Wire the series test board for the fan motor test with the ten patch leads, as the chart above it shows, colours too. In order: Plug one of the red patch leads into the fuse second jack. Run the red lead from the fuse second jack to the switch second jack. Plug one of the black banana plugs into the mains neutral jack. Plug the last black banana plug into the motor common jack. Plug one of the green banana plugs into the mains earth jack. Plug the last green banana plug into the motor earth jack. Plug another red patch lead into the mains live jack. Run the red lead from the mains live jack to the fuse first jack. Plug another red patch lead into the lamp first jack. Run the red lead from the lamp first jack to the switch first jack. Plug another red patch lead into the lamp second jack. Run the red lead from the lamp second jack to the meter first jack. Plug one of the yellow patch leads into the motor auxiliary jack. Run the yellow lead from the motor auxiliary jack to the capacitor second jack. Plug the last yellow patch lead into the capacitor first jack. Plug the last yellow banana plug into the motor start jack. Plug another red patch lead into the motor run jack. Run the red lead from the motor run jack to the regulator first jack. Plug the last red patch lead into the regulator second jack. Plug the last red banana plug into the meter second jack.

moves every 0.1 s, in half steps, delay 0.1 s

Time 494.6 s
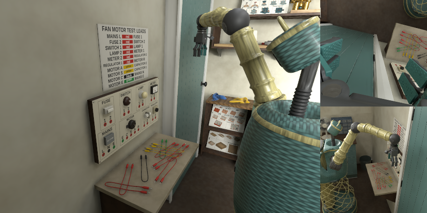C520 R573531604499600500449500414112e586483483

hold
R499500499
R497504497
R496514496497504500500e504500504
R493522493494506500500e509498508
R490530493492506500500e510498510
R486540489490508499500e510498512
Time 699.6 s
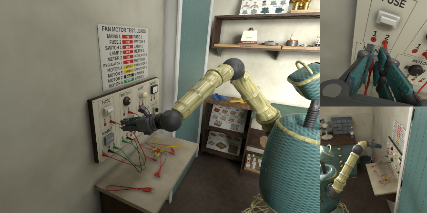C520 R462595448416531544547502588010e596538499

R437502534
R468502519499500501500
R489502509
hold
hold
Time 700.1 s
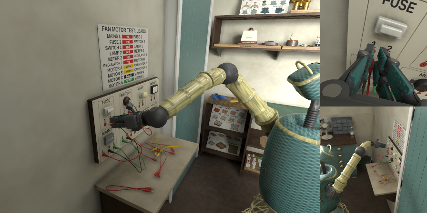C520 R451595454415531543546503589010e590544501

hold
hold
hold
hold
hold
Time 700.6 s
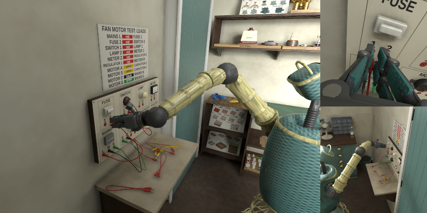C520 R451596454415531543546503589010e590544501

hold
R489508500503500506500
R479514502506500511500
R482512502
R490502505502500504500
R493496504
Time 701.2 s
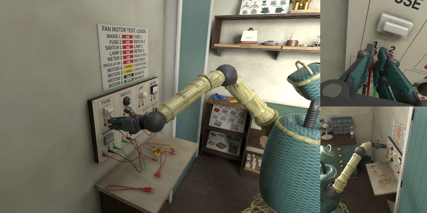C520 R447598455414526544546502589010e588546499

R490500505
R489502503
R490500505
R490498505
hold
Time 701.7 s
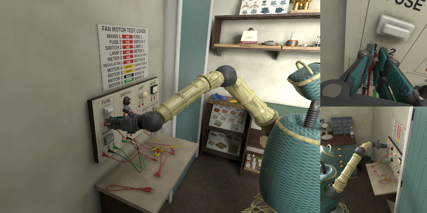C520 R445598456414526544546503589010e587547498

R493500504
Re495506506
hold
hold
R504500498
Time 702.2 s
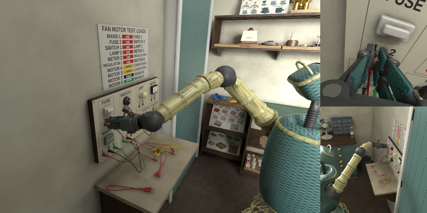C520 R445598456414526544546503589010e587548499

R515500492
R515500492
hold
hold
R500500500
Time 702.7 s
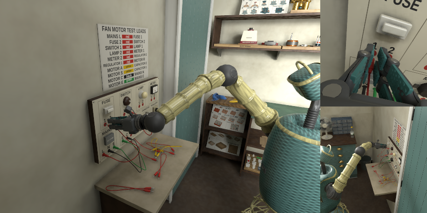C520 R447598455414525544546503589010e588546499

hold
hold
R501500499
R501498499
hold
hold
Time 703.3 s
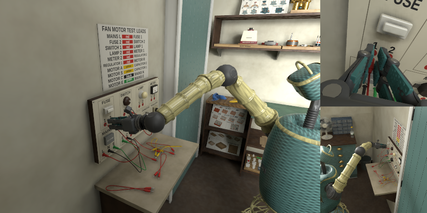C520 R447598455414525544546503589010e588546498

hold
R497500500497500492500
R494498503494500486500
R490498507494500489500
R487500507e490508513
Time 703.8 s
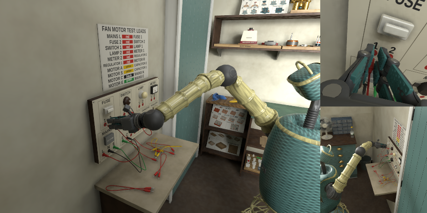C520 R447597455415529544546502589010e588547500

R487500505e490508510
R490502505
R493500504
hold
hold
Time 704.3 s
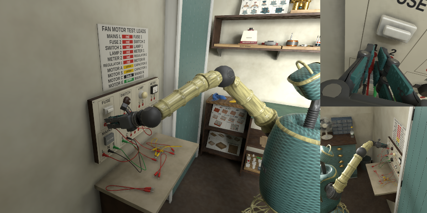C520 R445597456416533543546502589010e586548501

R494500503
R496500502
R506500497
R514500494500498503500
R514500494
R507498496500500500500
hold
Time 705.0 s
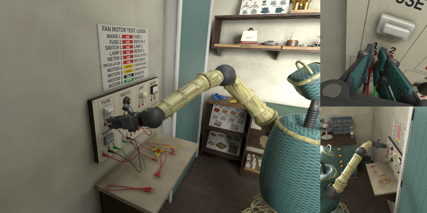C520 R447597455415532542546503589010e587547501

R500500500
hold
hold
hold
R499500501
hold
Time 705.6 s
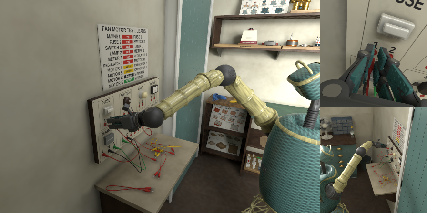C520 R447597455416533543546503589010e587547501

hold
hold
R496500502
R490500505499498499500
R489500506
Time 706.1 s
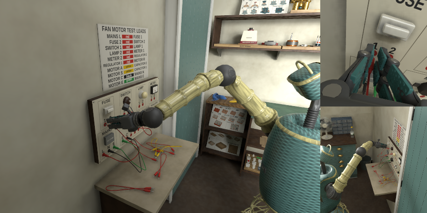C520 R446597455416533542546503589010e587547501

R492498506
R494498503
R494500503
R494500503501500501500
hold
R496500502503500503500
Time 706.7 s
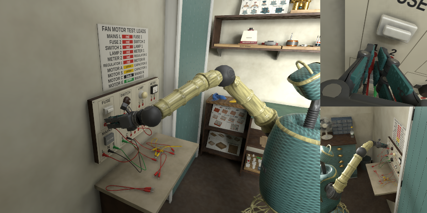C520 R445597456416534542545503589010e586548502

R496500502506500511500e500502492
R496500502511500524500
R494500503514500529500
R494500503514500526500
R492502503509500517500
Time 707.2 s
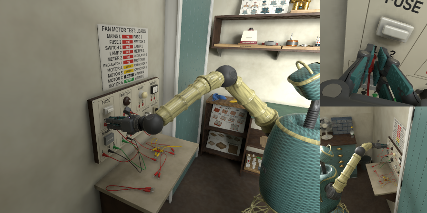C520 R445598456412517544545503589010e587547498

R487500507
R482500510
R475500512e487514507
R471502514
R474504514
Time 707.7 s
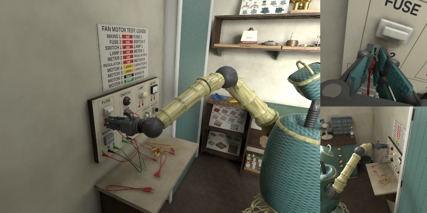C520 R444597456412513545546502589010e587548495

R469504515
R474504514
hold
R479504511
R489504506
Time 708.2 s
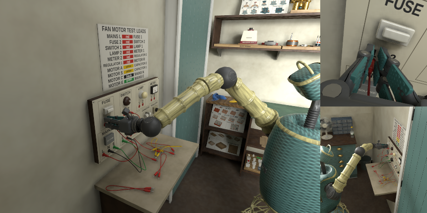C520 R442597457412514545546502589011e586549496

R497504500502500504513
R500504500500500503500
hold
hold
hold
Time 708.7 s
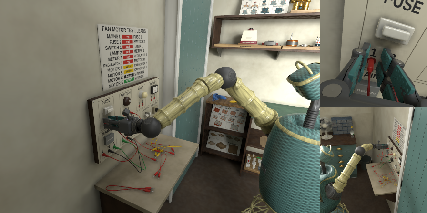C520 R442598458412512545546503589024e586549495

hold
hold
hold
R521500489e507490501
R545500476e518480498
R567494467e532468492
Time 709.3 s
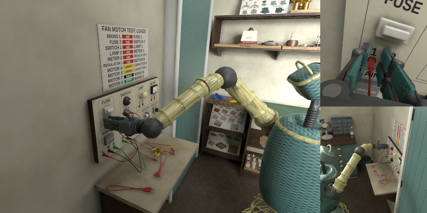C520 R444598457411512545545503589023e587548495

R582494459e541460486
R595496452e548456482
R605496447e552458477
R610498450499504499500e552460477
R612500460497508494500e549462480
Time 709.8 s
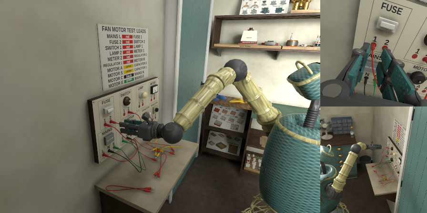C520 R464597446411512544545503589023e599537491

R614508484492520485500e544466492
R614516511487532476500e533474506
R602524546475546468500e512486531
R587532577466556463500e492498555
R574540594461562463500e478506573
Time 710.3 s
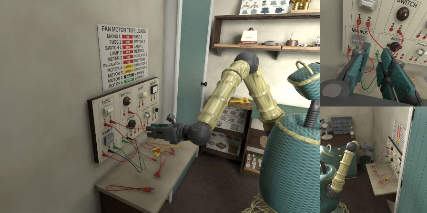C520 R497600444426530560563504577024e608529492

R565542600458566466500e471514583
R557546603457568473500e470520593
R550552605454568479500e472524603
R543556603456568486500e478524608
R539558605457570490500e484526617
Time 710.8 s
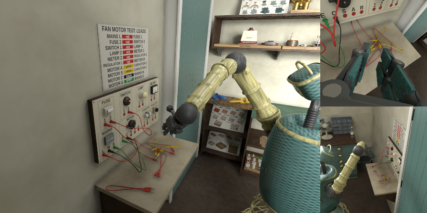C520 R515613470478571567596503528023e603532516

R533560602459570497500e495528622
R528564601460572501500e505528626
R524564600463570507500e516528625
R520566598468570511503e526528624
R514570599471570514500e533530616
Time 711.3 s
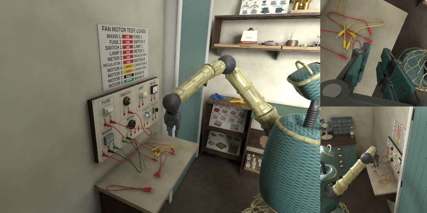C520 R523628494512590541595501469024e603539548

R504570595475568515500e536530605
R488574588482566513500e522532581
R473578579488564510500e502536557
R455584562496554504500e474540525
R449588545500542500500e453544500
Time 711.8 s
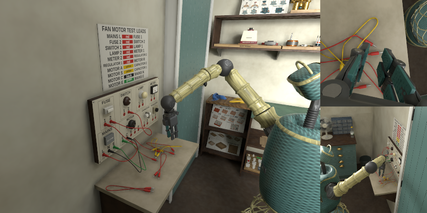C520 R522650522516598508552498414027e609548573

R461580524501524499500e455538493
R483560506501508499500e470528494
R497532500501502501500e486512498
hold
hold
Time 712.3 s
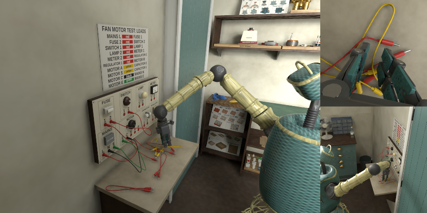C520 R515668529519598504532498405027e600557573

hold
hold
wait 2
R500500497
hold
hold
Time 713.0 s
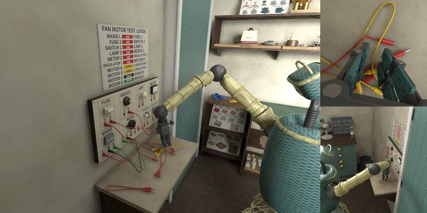C520 R515668528518598504533498405027e600556573

hold
R510510501500500500487
R520520502
R517524502
R509522503
R503518500
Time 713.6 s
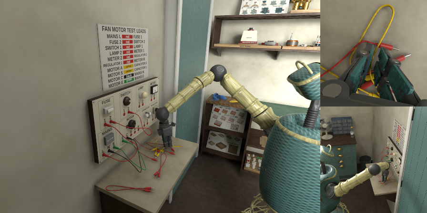C520 R517672529518598504533498405013e600557574

R500510500
hold
R500500500
R501500499500500500486
hold
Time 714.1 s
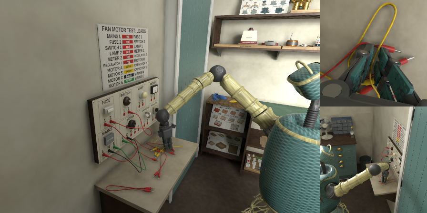C520 R518674529518598504533498405014e600557574

hold
R500498500
hold
hold
hold
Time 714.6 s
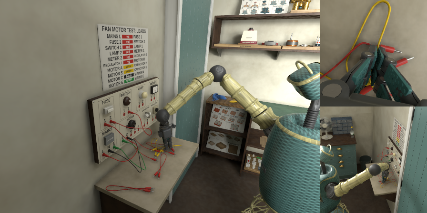C520 R518674529519598504533498405002e600557574

R501478501
R507454501e523484508
R525438499500498503500e540474516
R547438500500494503500
R561440500499492501500
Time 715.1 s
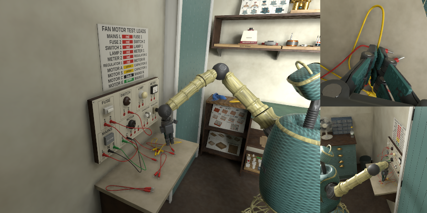C520 R522664529517598505534499406002e605554576

R566444499499492501500
R565444501499492501500e567470528
R564442500499492501500e567474531
R561438500499490501500e566476526
R557434498499488501500e567476522
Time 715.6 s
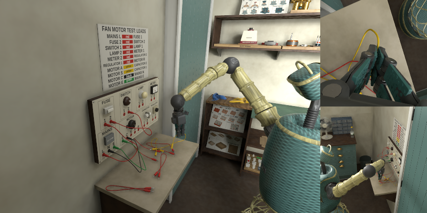C520 R539649529513599505541499409002e623544583

R555430497499488501500e566480521
R551430498500488500500e561484519
R545426499500488500500e559486517
R540424499499486501500e554488515
R533418500499484501500e550490514
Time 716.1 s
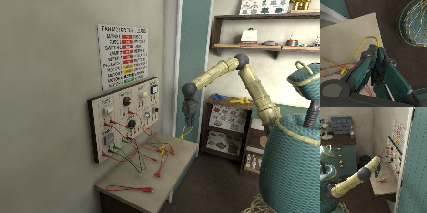C520 R553629529510599505552499414002e641539589

R527420501500484500500e541492509
R517436499500488500500
R508452500500492500500
R506476500
R501492499500498500500
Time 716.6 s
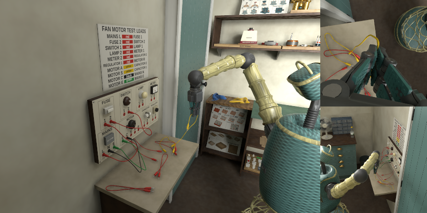C520 R558612529508600505561499421002e652537591

hold
hold
hold
hold
hold
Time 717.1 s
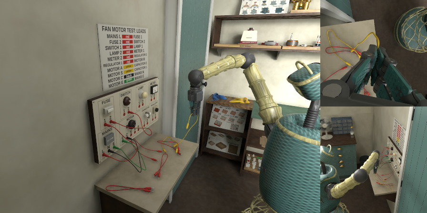C520 R558612529508600505562499421002e653537591

R482490499500498500500
R460480498500496500500
R440474496499494501500e458500483
R429472496499492501500e451502479
R423472497499492501500e447500472
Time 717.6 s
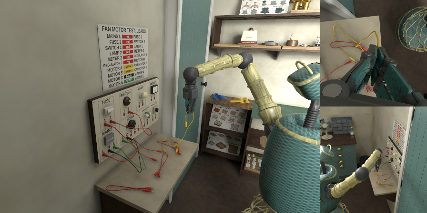C520 R550608529508600505564499423002e647536589

R422476490500490503500e445502471
R420480485499488504500
R422484481499488504500
R423488474500488503500
R428494465500486503500
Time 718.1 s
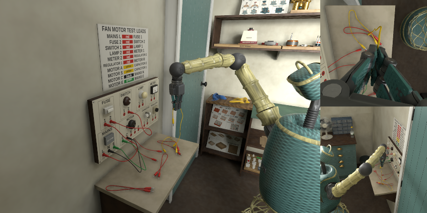C520 R527602526506600504572499431002e631537580

R435502452500486503500e437512459
R442510445500486503500
R450522439500486500500
R463530437500488500500
R474532448500492503500
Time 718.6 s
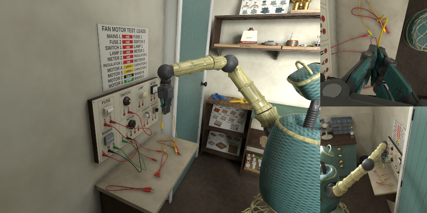C520 R510604512505600505580499440002e615539567

R486526465
R495514482499498501500
hold
hold
hold
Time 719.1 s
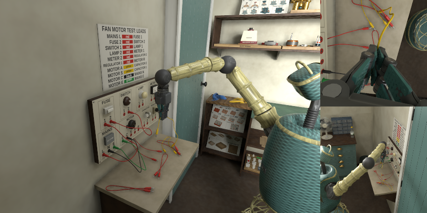C520 R508609505504600505582500443002e609540562

R501500499
hold
hold
hold
hold
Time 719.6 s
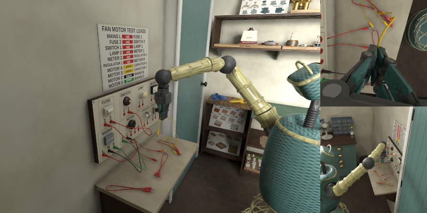C520 R508609505504600505582500443002e609540562

hold
hold
hold
hold
R509484508
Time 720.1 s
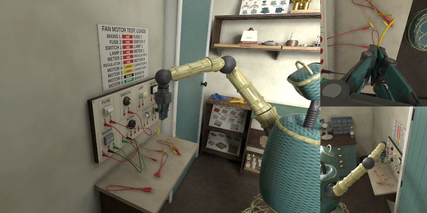C520 R508609505504600505582500443002e609540562

R519466518e520494516
R529450525500498500500e530490523
R535444530e538486524
R541440530500496500500e545484526
R545444531e546486527
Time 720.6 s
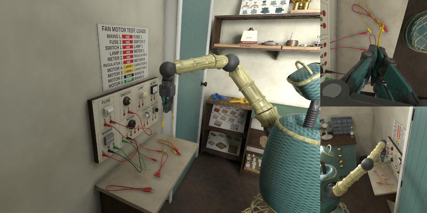C520 R514598511503600505583500444002e616538567

R551448534501496499500e548486528
R553454534501494499500e549488532
R557460529501494499500e552492532
R564468525501494499500e553494534
R570478519501494499500
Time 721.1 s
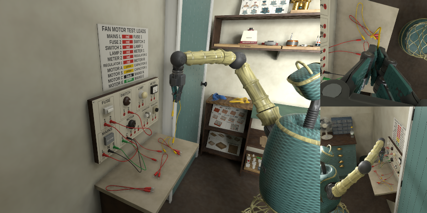C520 R529585520503600505586501448002e630535575

R574484515499492499500
R577492509499492499500
R574496506501494499500
R557498501501496499500e538504524
R534498499
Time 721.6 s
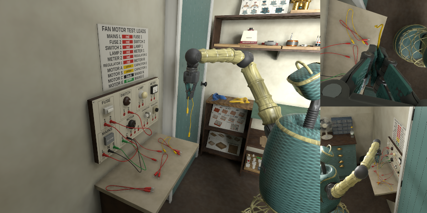C520 R547582523502600505589501454002e646534585

R514502500
hold
hold
R499498499
hold
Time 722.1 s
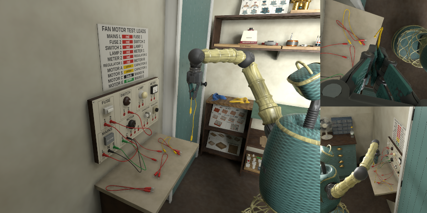C520 R552582523503600505589500454002e649535587

hold
hold
hold
hold
hold
